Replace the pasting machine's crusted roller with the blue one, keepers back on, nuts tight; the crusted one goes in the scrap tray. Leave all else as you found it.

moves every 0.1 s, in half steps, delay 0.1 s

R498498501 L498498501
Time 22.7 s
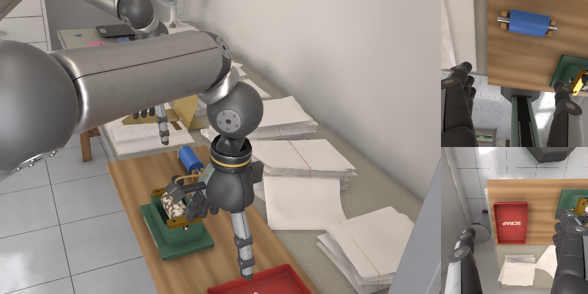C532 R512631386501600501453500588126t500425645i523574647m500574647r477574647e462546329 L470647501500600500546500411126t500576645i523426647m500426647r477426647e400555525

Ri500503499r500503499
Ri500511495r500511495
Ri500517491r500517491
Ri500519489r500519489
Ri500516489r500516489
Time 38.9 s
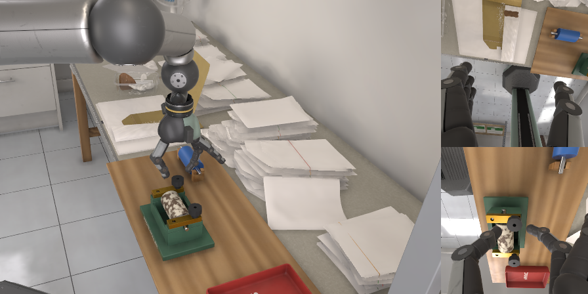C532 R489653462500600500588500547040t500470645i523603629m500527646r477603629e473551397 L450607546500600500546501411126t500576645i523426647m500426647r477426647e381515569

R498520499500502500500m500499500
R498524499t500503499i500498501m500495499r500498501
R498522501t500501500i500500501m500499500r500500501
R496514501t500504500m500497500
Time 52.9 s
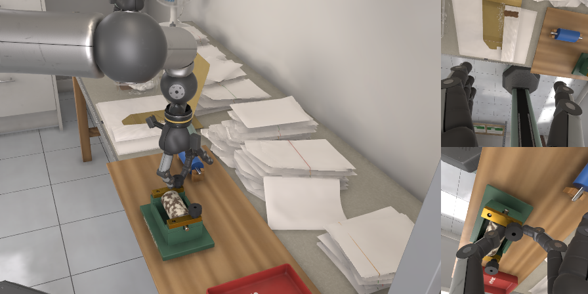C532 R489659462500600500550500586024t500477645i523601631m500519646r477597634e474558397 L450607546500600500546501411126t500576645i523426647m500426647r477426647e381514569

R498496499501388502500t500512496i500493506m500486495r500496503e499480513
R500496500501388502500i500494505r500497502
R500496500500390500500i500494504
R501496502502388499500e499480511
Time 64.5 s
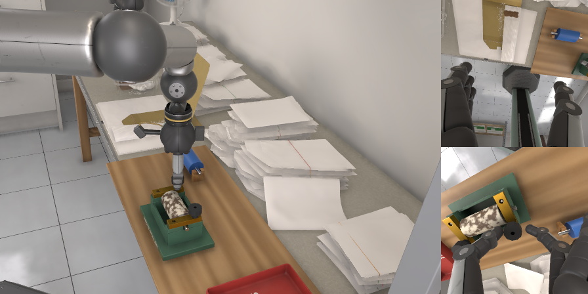C532 R488658462500600500503500600035t500473645i523602630m500526646r477600632e474557397 L450607546500600500546500411126t500576645i523426647m500426647r477426647e381514569

R498498501499612498500t500504500m500495500r500503497
R498498501500608500500e501500504
R498498501502594499500t500504500m500495500e500492506
R498498501499574498500t500504500m500495500
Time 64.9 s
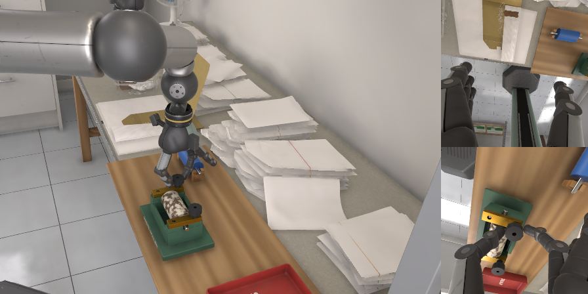C532 R489658462500600500580500560028t500476645i523602629m500521646r477599632e474556397 L450607546500600500546501411126t500576645i523426647m500426647r477426647e381515569

R498498499499540498500t500502500m500497499r500503497
Rt500505499i500496504m500491497r500501499
R498498499t500508497i500494505m500485494r500498502
Ri500494505r500495504
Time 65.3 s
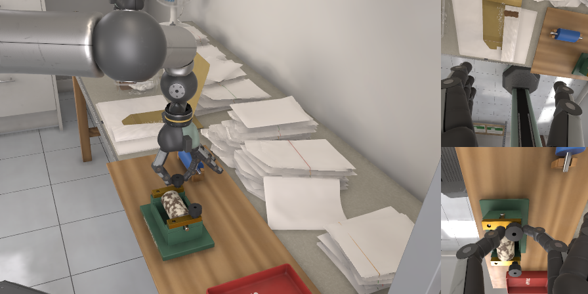C532 R489658462500600500589500545025t500478645i523601631m500520646r477598633e474557397 L450607546499600500546501411126t500576645i523426647m500426647r477426647e380515569

R498498499500490500500t500502499i500494505m500494498r500494504
R498496499500460500500i500494505m500495498r500496503
R498496499501430502500i500493505r500497502e500484508
R498498499501406502500i500497502r500497502
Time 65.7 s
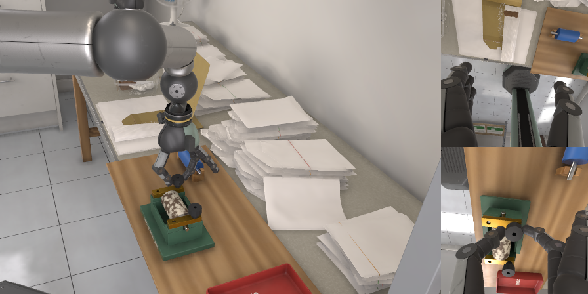C532 R489658462500600500578500562025t500477644i523594637m500520646r477592638e474557397 L450607546499600500546501411126t500576645i523426647m500426647r477426647e380515569

R498498501500394500500t500503499m500493498r500498501
R498496501500390500500t500505499i500497502m500492498r500497502
R500496500500390500500t500506498i500495503m500490497r500496502e499480513
R500498500501390502500t500507498m500489497r500495503
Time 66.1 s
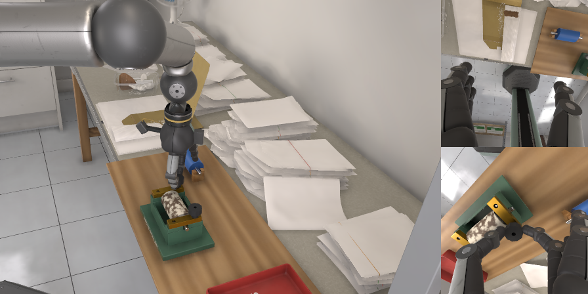C532 R488658462500600500510500599024t500477644i523590639m500519646r477589640e474553398 L450607546500600500546501411126t500576645i523426647m500426647r477426647e381515569

R500498500501388502500t500508497i500496502m500488496r500496502e498476517
R500498500500388500500t500509497i500496502m500487496r500495502
R501496502500388500500i500496502r500496502
R501496502501388502500t500510497i500496502m500486495r500495502e501502504
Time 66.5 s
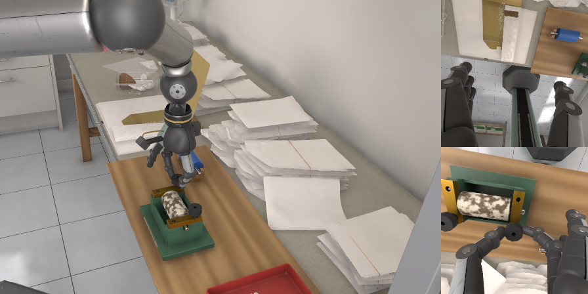C532 R488658462500600500433500574023t500478644i523584642m500519646r477582643e473548400 L450607546500600500546501411126t500576645i523426647m500426647r477426647e381515569

R499498502501388502500i500496502r500496502
R499496504502390501500e501504502
R499496504502390499500
R497494505502388499500i500498501e501500502
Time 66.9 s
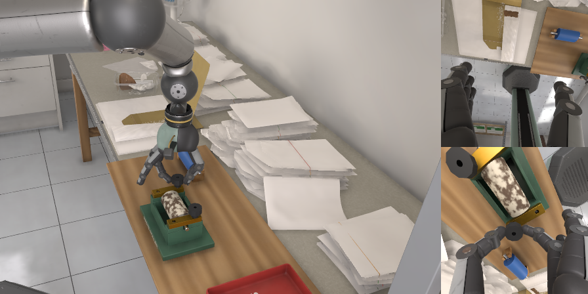C532 R489658462499600500400499498023t500478644i523580644m500519646r477578645e473548400 L450607546499600500546501411126t500576645i523426647m500426647r477426647e381515569

R497494505501390502500
R497494505501390502500e501500510
R495492505500394500500e501504504
R495492505500404500500e501502504
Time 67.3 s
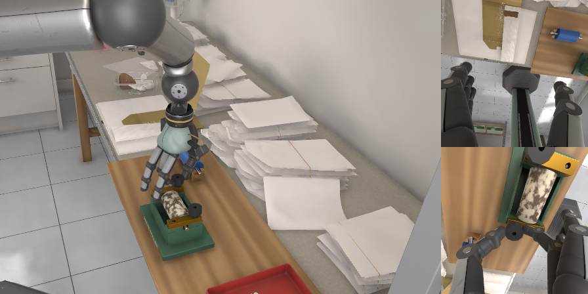C532 R489658462500600500434500424023t500478644i523579645m500519646r477578645e473547401 L450607546499600500546501411126t500576645i523426647m500426647r477426647e381515569

R495492505501428502500e500494508
R495496504501460502500e500494506
hold
Rt500507498i500499500m500488496r500499500
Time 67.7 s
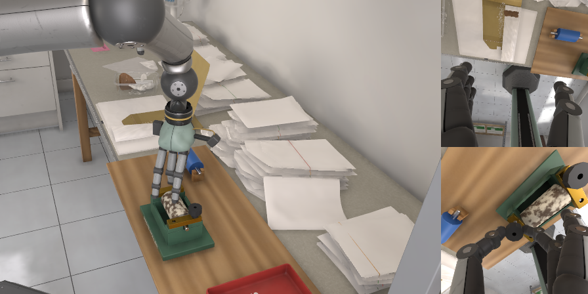C532 R488657462500600500473500404023t500478644i523579645m500519646r477578645e473546401 L450607546500600500546500411126t500576645i523426647m500426647r477426647e381515569

Rt500503499m500493498
Ri500502499m500494498r500503499
Ri500504498r500505498
R499500498i500505498r500505498
Ri500504498r500503498
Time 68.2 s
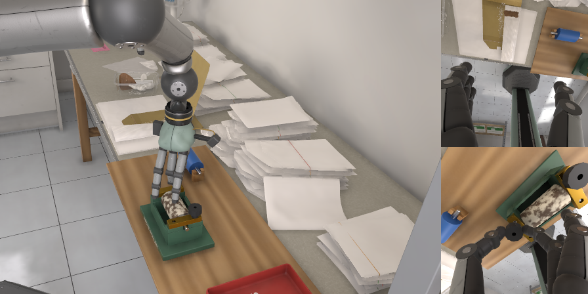C532 R488657462500600500473500404024t500478644i523580644m500519646r477580644e473546401 L450607546500600500546501411126t500576645i523426647m500426647r477426647e381515569

hold
hold
R498490499
R498482499t500505499m500493498r500501500
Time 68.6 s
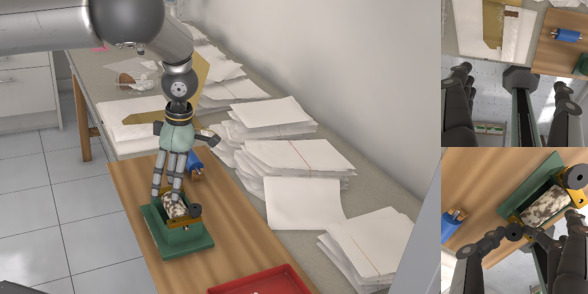C532 R489657462499600500473500404024t500477644i523583643m500519646r477583642e473546401 L450607546500600500546500411126t500576645i523426647m500426647r477426647e381515569

R493480504502502499500
R484484511500508500500t500504499m500494498
R473490522499520498500
R461496533499534498500
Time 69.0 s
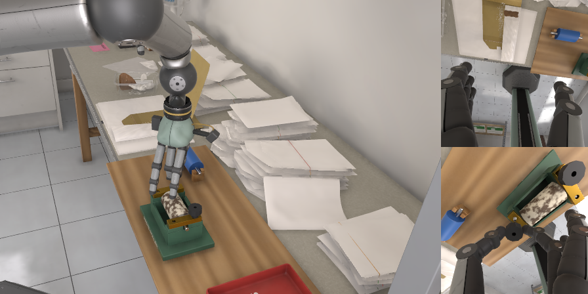C532 R487654463500600500470500405024t500478644i523584642m500519646r477584642e473545400 L450607546499600500546501411126t500576645i523426647m500426647r477426647e381515569

R454500537500548500500
R451502540500558500500t500505499m500492498r500499500
R456514537499560498500t500506498i500498501m500491497r500498501
R464528528499558498500t500507498i500496502m500489497r500496502e506526536
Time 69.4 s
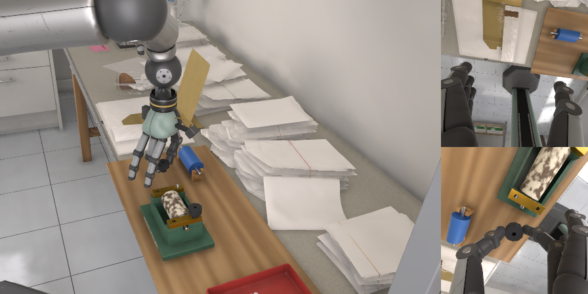C532 R478654471500600500440500420024t500478644i523584642m500520646r477584642e474547406 L450607546499600500546501411126t500576645i523426647m500426647r477426647e381515569

R478544516500556500500t500508498i500496502m500487496r500496502e505534528
R489554507502548499500t500509497i500496502m500486495
R496566501502534499500t500510497r500497501
R498568501500520500500t500509497
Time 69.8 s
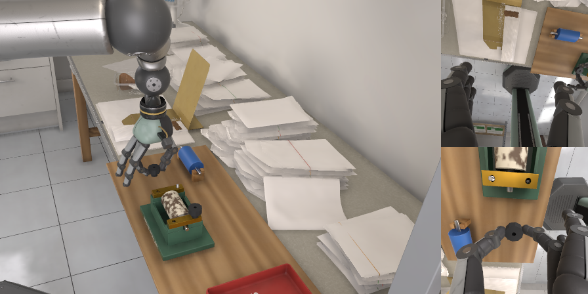C532 R473663476500600500412500452023t500478644i523580644m500519646r477580644e475555412 L450607546500600500546500411126t500576645i523426647m500426647r477426647e381515569

R498556499500510500500t500505499m500492498
R498540499t500504499m500494498
R498526501t500502499m500498499
R498516501t500500499m500500499r500501500
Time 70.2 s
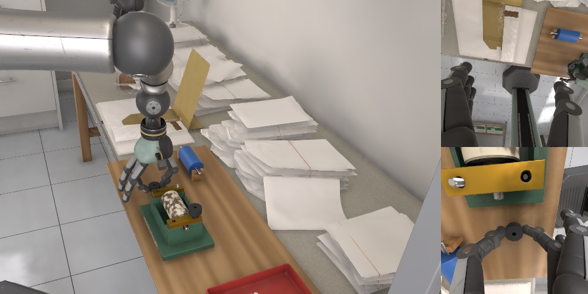C532 R473676475500600500408500461024t500478644i523578645m500519646r477577645e475563414 L450607546500600500546500411126t500576645i523426647m500426647r477426647e381515569

R498508499t500499500m500500499
Rt500499500m500500499
Rt500499500m500501500
R500498500t500497500m500503501
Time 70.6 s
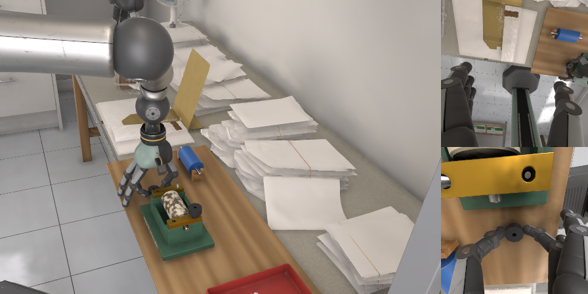C532 R473679475500600500408500460027t500477644i523578645m500521646r477579645e475565414 L450607546500600500546500411126t500576645i523426647m500426647r477426647e381515569

Rt500493500i500508496m500507501r500508496
Ri500514492r500514492
Rt500497500i500514492r500517489
Ri500513491r500513491
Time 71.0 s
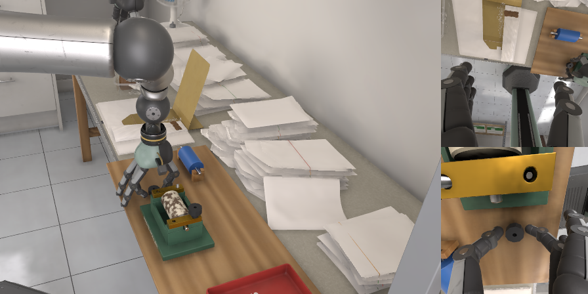C532 R473679476500600500408500460037t500472644i523585642m500526647r477585642e475565414 L450607546500600500546500411126t500576645i523426647m500426647r477426647e381515569

Rt500500501i500511491r500511492
R498496499i500509493
Rr500504497
R498490501
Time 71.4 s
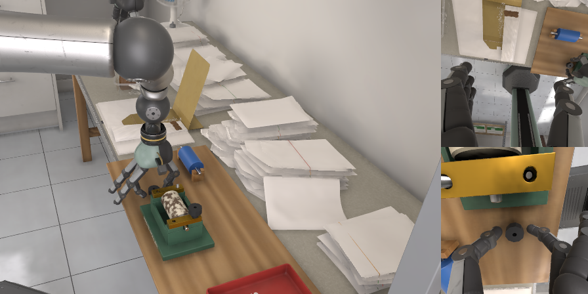C532 R473678475500600500408500460039t500471645i523600631m500528647r477601631e475565414 L450607546500600500546500411126t500576645i523426647m500426647r477426647e381515569

R498482501r500501499
R498464499
R499444498e500464492
R499430498500502500500e498454492
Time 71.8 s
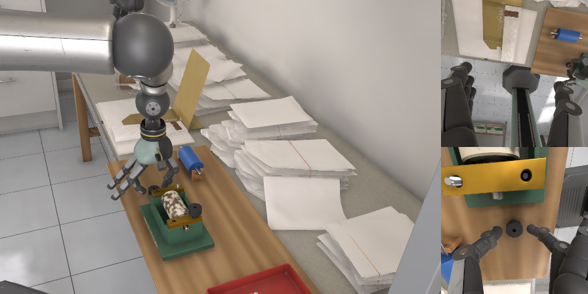C532 R473674476500600500408500460039t500471645i523602629m500528647r477602630e475562413 L450607546499600500546500411126t500576645i523426647m500426647r477426647e381515569

R498422499500506500500
R502426493500528500500
R508438485499558498500
R516458475498582501500
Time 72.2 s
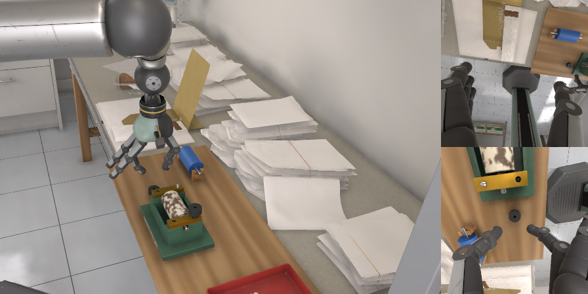C532 R474659475500600501405500469039t500471645i523602629m500528647r477601630e475553409 L450607546500600500546500411126t500576645i523426647m500426647r477426647e381515569

R522478465498592501500
R524490460500598500500e497496466
R524496460499600498500e495486468
R523498463499600498500e496498470
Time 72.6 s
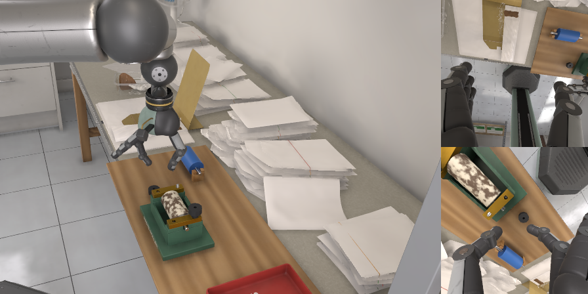C532 R478653468500600500407500536039t500471645i523602629m500528647r477601630e474552401 L450607546499600500546500411126t500576645i523426647m500426647r477426647e381515569

R521498463499598498500e497510466
R522498465499598498500e496512472
R522500465500600500500e495498474
R522500465500600500500e495498474
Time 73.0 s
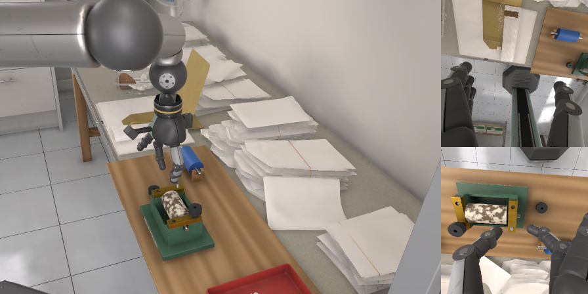C532 R484653460500600500457500590039t500471645i523602629m500528647r477601630e473552393 L450607546500600500546500411126t500576645i523426647m500426647r477426647e381515569

R522498467499600498500e495502474
R522498465499600498500
R521498463499600498500
R523498463499600498500e494500477
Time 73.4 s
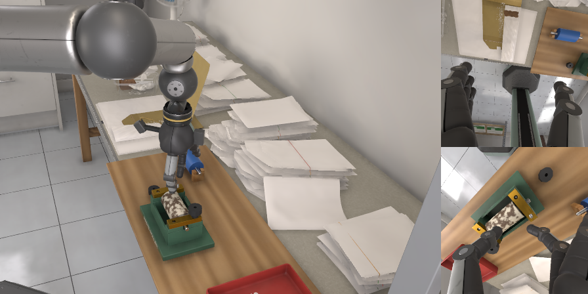C532 R489653452500600500531500595039t500471645i523602629m500528647r477601630e471553387 L450607546499600500546501411126t500576645i523426647m500426647r477426647e381515569

R525498462499598498500e493492481
R528496457500598500500e491500475
R527498455500592500500e491508474
R524498460499570498500e492508479
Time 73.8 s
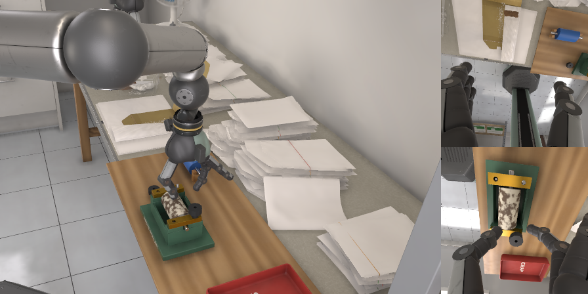C532 R495653443500600500588500548039t500471645i523602629m500528647r477601630e469553380 L450607546499600500546501411126t500576645i523426647m500426647r477426647e381515569

R515498473499542498500
R508498485500522500500
hold
hold
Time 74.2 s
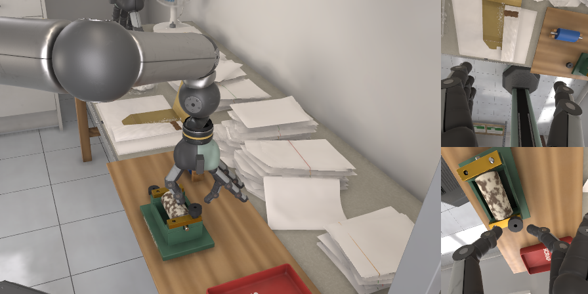C532 R500653437500600500599500512039t500471645i523602629m500528647r477601630e468554376 L450607546499600500546501411126t500576645i523426647m500426647r477426647e380515569

hold
hold
R496496501
R497496503
hold
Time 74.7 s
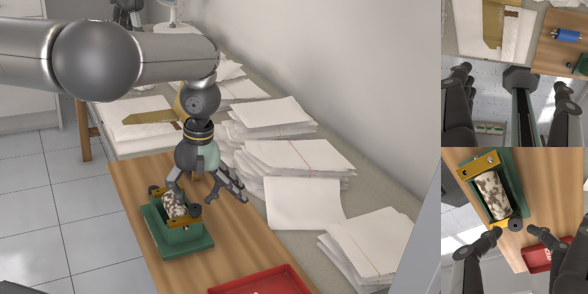C532 R500653437500600500599500512039t500471645i523602629m500528647r477601630e468554376 L450607546499600500546501411126t500576645i523426647m500426647r477426647e380515569

hold
R498504501
R500510500500502500500t500503500m500498500
R500518500t500502500
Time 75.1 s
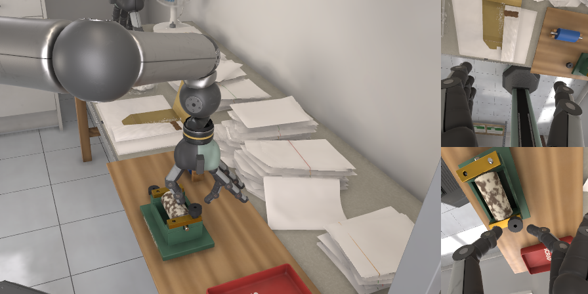C532 R500653437500600500599500512039t500471645i523602629m500528647r477601630e468555376 L450607546499600500546501411126t500576645i523426647m500426647r477426647e380515569

R498524501t500505499i500499501m500493499r500500499
R498522499t500502500i500500499m500499500r500501499
R498514501499502498500t500505500m500497500r500502498
Rt500505500i500501499m500496500
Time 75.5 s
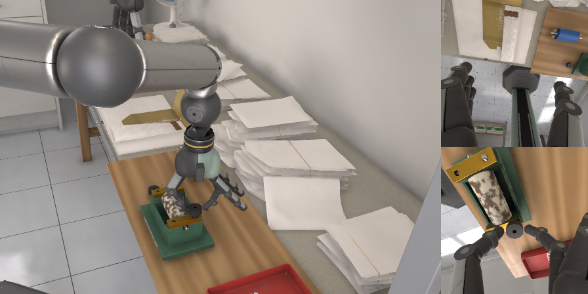C532 R500658437499600500599501511032t500474645i523602630m500524646r477599632e469557377 L450607546499600500546501411126t500576645i523426647m500426647r477426647e380515569

Rt500505500
Rt500504500m500496500
Rt500502499m500497499
R498498501500494500500t500506498i500500499m500491497r500501499
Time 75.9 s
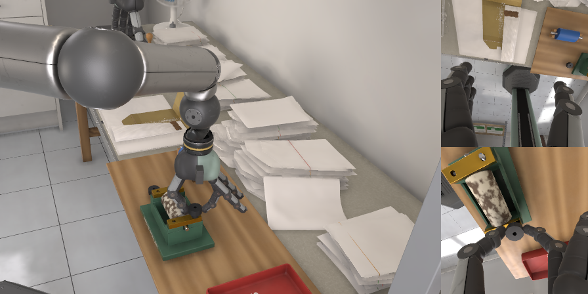C532 R500659437500600500599500510025t500478645i523600631m500521647r477600632e469557377 L450607546499600500546501411126t500576645i523426647m500426647r477426647e380515569

R498498501500466500500t500510496i500496503m500485494r500497502
R498498501500432500500t500511496i500494505m500485495r500494505
R498496501500408500500t500511496i500495504m500485495r500494505e503484512
R498496501501394502500i500496503r500496503
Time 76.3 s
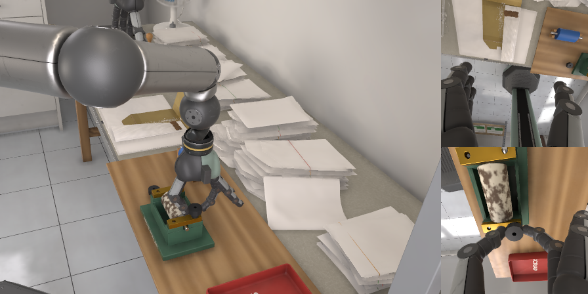C532 R500659437500600500589500545023t500479645i523594637m500519646r477594637e469557378 L450607546499600500546501411126t500576645i523426647m500426647r477426647e380515569

R498496501501386502500r500497502
R500496500500384500500i500497502r500497502e503484510
R500496500502386499500
R501496502502384501500r500498501
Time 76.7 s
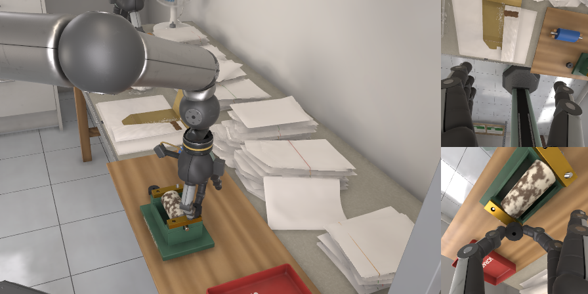C532 R500659437500600500525500597023t500479645i523590640m500519646r477590639e469553379 L450606546500600500546501411126t500576645i523426647m500426647r477426647e381515569

R501498502501384502500i500499501r500498501
R501496502500384500500i500498501r500497502
R501496504502386499500i500499501r500496502e502504506
R501496504502384499500
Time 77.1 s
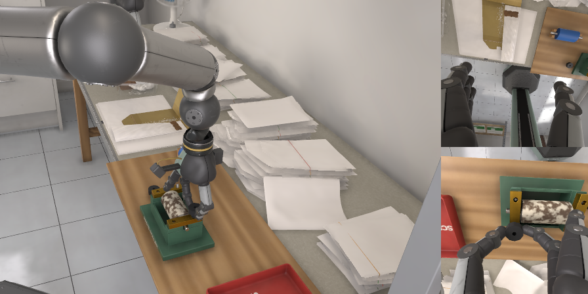C532 R500659436499600500432500573023t500479645i523586642m500519646r477586642e469552379 L450607546499600500546501411126t500576645i523426647m500426647r477426647e381515569

R501496504502386499500
R500496506500384500500r500497501e504506505
R500496506500384500500
R500498506501382502500r500496502
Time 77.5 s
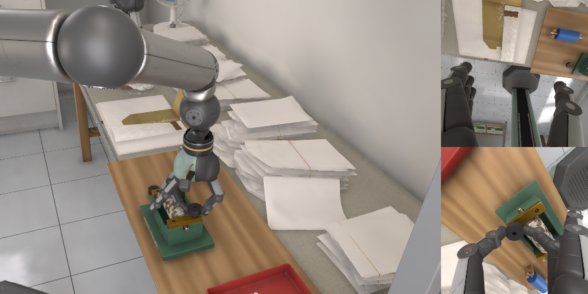C532 R500659436500600500400500506023t500479645i523587641m500519646r477582643e469552379 L450606546500600500546501411126t500576645i523426647m500426647r477426647e381515569

R498496507502386501500r500496502e502502506
R497496505502386501500
R495496505502382499500e502510499
R495496505500382500500
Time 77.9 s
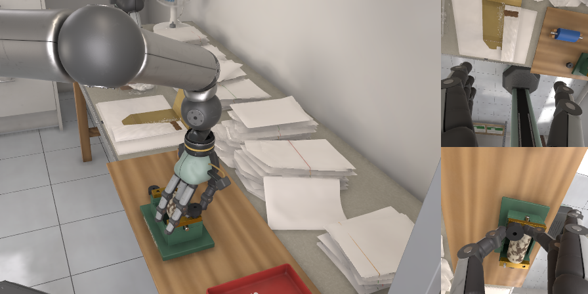C532 R500659436500600500431500427023t500479644i523587641m500520646r477578645e469552379 L450607546499600500546501411126t500576645i523426647m500426647r477426647e380515569

R495498505501384502500
R495496505501382502500e502500508
R495496504502384501500
R494496502502386501500t500507498m500488496
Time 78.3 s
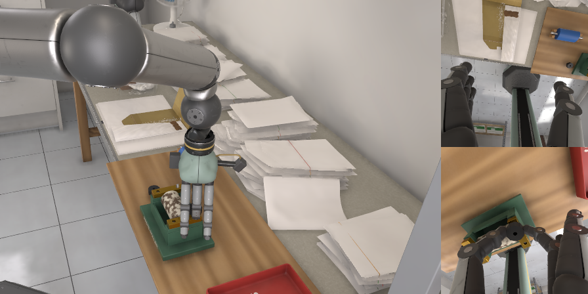C532 R500659437500600499513499401023t500480644i523587641m500520646r477578645e469552380 L450607546499600500546501411126t500576645i523426647m500426647r477426647e381515569

R494496502501400502500t500502499i500501500m500496499
R496498501500424500500t500499500m500501500
R496498501500486500500
R496496501500550500500t500499500i500500501
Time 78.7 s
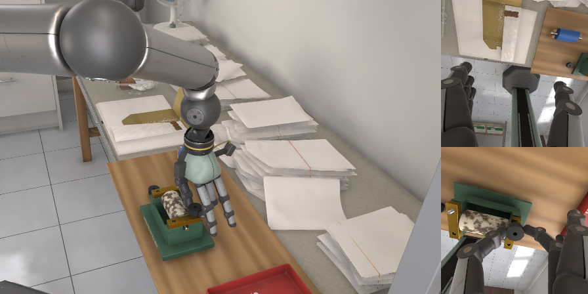C532 R500659437500600500569500428026t500479644i523587641m500522647r477578645e469550381 L450607546499600500546501411126t500576645i523426647m500426647r477426647e380515569

R498498501500590500500t500499500m500501500
R498498499499608498500t500497500m500502500
R496498499499616498500t500496500m500503500e501514496
R496498501499616498500
